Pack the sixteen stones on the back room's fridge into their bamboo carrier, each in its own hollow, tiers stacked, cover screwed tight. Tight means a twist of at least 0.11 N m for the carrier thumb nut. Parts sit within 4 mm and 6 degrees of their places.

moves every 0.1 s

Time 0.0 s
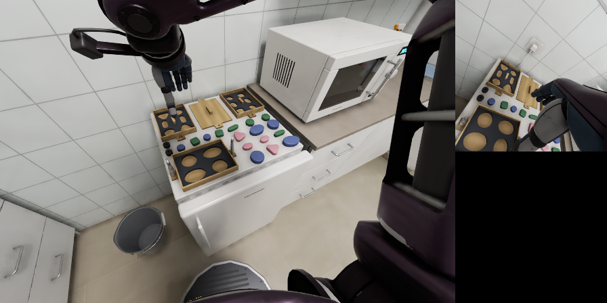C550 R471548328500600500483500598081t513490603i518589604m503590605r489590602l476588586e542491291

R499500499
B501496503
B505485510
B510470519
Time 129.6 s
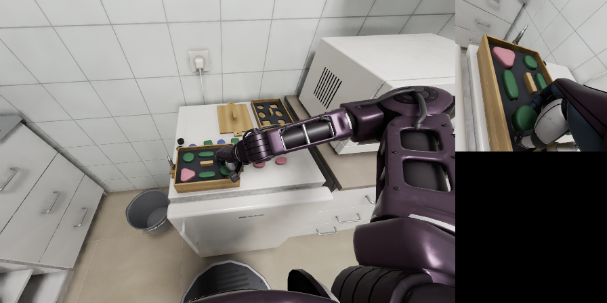C550 R498613326500600500427500568026t513511605i512563606m506538553r492535547l482535543e578545309

Rt500495500i500505500
Rt500495500i500508500m500499504r500500502l500498502
Rt500499500i501508500m500500505r500499505l500499502
Rt500501500m500500505r500499504l500498505
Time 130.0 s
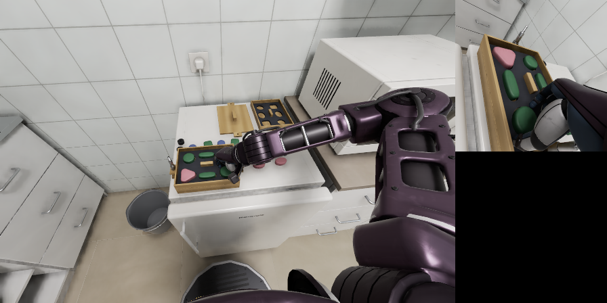C550 R498614326500600500427500569032t513507605i512568606m506537556r492534549l482534544e578546309

R499495500t500502500i501506500m500500505l500499502
R499482500m500499504r500500502l501498503
R499472500i500500499m500499503l501499502
R499469499i500497500r500500502
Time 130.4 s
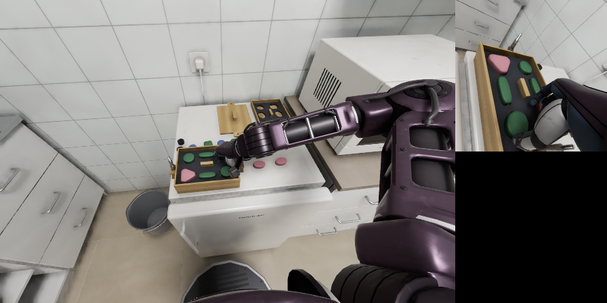C550 R498607326500600500427500569032t513509605i513572605m506536561r492534553l482532548e579542308

R500475498m500500501r500500502
R499486499i500498500l500500501
hold
Rr500500501l500501501
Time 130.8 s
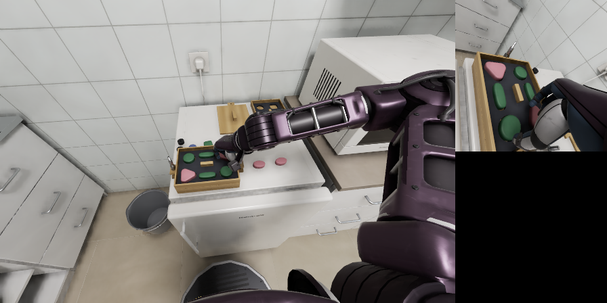C550 R498602326500600500427500569031t513509605i513569605m506536562r492534555l482532549e580538307

hold
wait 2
R500500499
R500501500
hold
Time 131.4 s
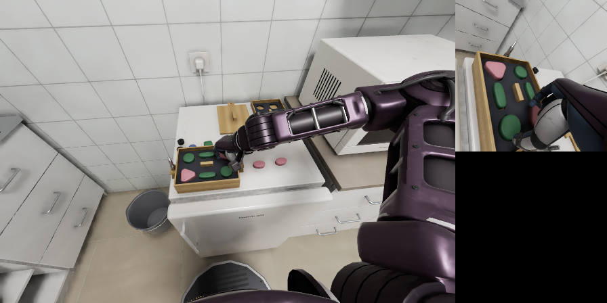C550 R498602326500600500427500569031t513509605i513569605m506536562r492534555l482533550e580538307

hold
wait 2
R500499499 B500499502
R501499499500501500500 B500498505
R502500499 B499497508
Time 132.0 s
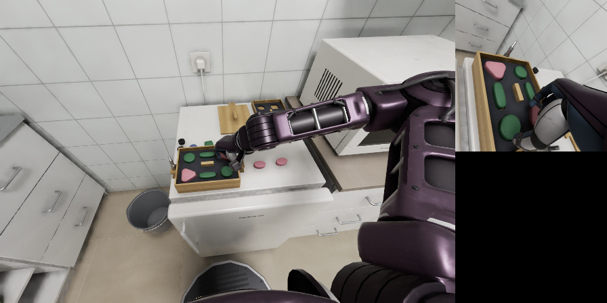C550 R499602326500600500428500569031t513509605i513569605m506536562r492534555l482533550e580538306

R503500500500502500500 B499497510
R504500500500503500500 B499496512
R505499500500503500500 B499495514
R506500500500503500500e505498496 B499494516
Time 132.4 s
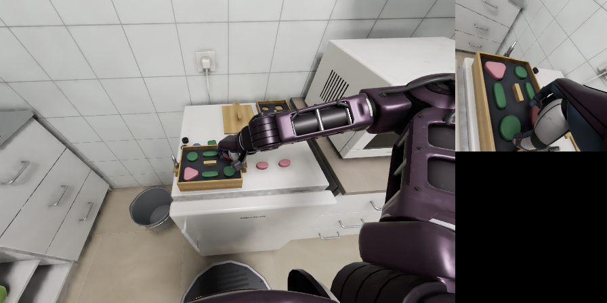C550 R501602327500600500430500572031t513509605i513569605m506536562r492534555l482533550e582539305

R507500499500504500500 B499494518
R507500499500504500500 B498493520
R507499499500504500500 B498492522
R508499499500505500500 B498492522
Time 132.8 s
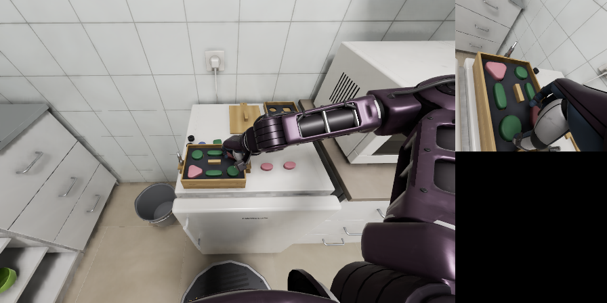C550 R504602327500600500435500576031t513509605i513569605m506536562r492534555l482533550e584538303

R509499500500505500500 B498492523
R508500500500505499500 B498492524
R508500499501505499500 B498491525
R509500499501505500500 B498491525
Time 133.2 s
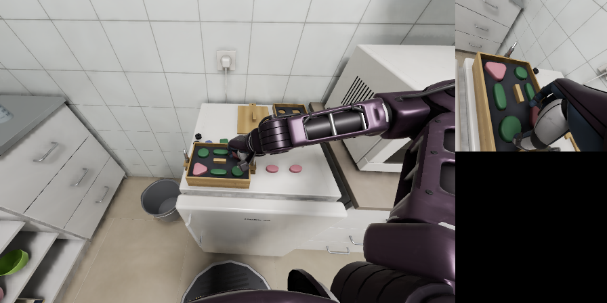C550 R508602327500600500440500580031t513509605i513569605m506536562r492534555l482533550e587539301

R509500498500505500500 B498492524
R509500498500505500500 B499492523
R507500498500505500500 B499492523
R508500499500505500500 B498492522
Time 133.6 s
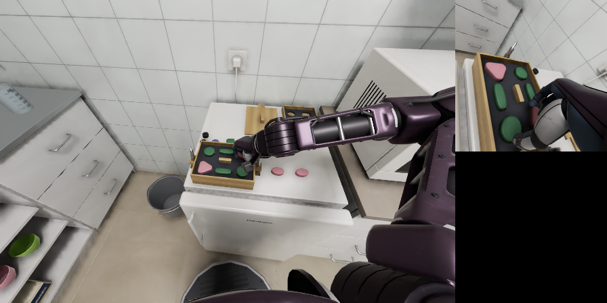C550 R511602326500600500446499584031t513509605i513569605m506536562r492534555l482533550e590540299

R507500498500504499500 B498493521
R506499497500504499500 B498493519
R506499498500504500500 B499494517
R505499499500503500500 B499494515
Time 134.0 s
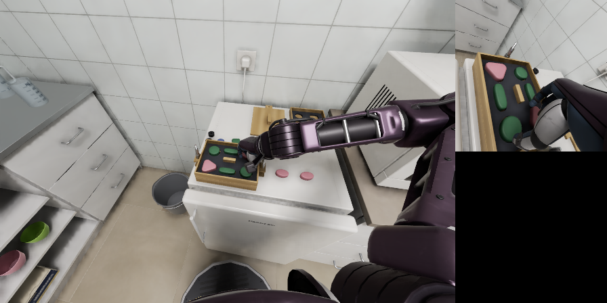C550 R514602326500600500451500587031t513509605i513569605m506536562r492534555l482533550e591541298

R504500499500502500500 B499495513
R503500499500502500500 B499496511
R502500498500502500500 B499497509
R501500499 B500498506
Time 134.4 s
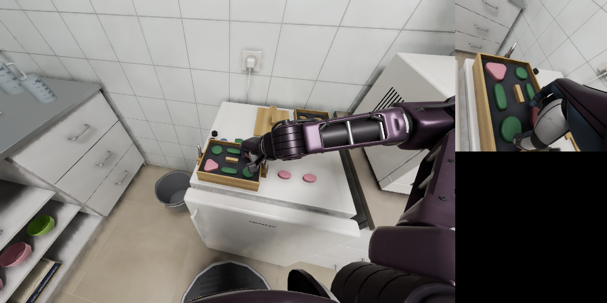C550 R516602326500600500453500588031t513509605i513569605m506536562r492534555l482533550e592541297

B500499503
hold
hold
hold
R505490504500501500500t500497500i500503500
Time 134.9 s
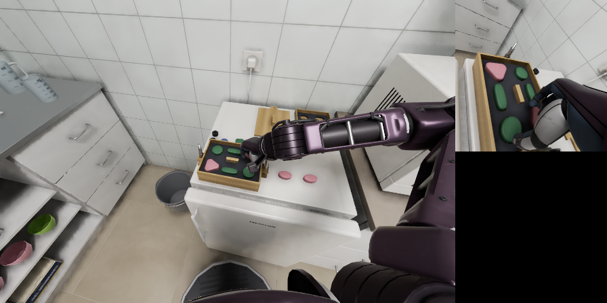C550 R516602326500600500453500588031t513509605i513569605m506536562r492534555l482533550e593541297

R513480511500503500500
R526477521500506500500
R537481530500508500500
R544488536500510500500
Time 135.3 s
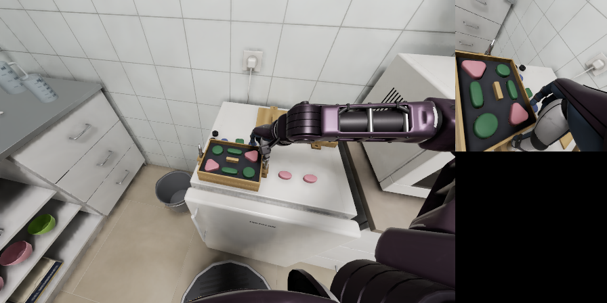C550 R524595332500600500458500591035t513507605i513572605m506536562r492534555l482533550e599539290

R545495537500511500500
R545502538500512499500e509503488
R546506538501513499500
R546508538501513499500
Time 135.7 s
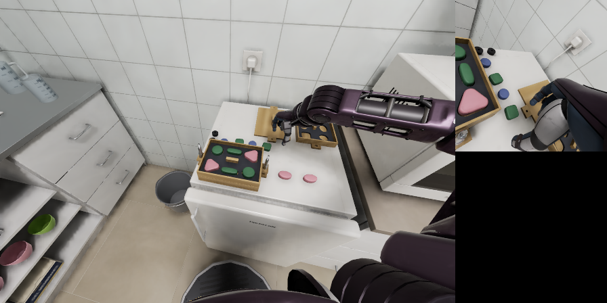C550 R542594347499600499473500596035t513507605i513572605m506536562r492534555l482533550e603541285

R546510537501514499500
R546511537500514499500
R545512537500514500500
R545513538501514500500e492501512
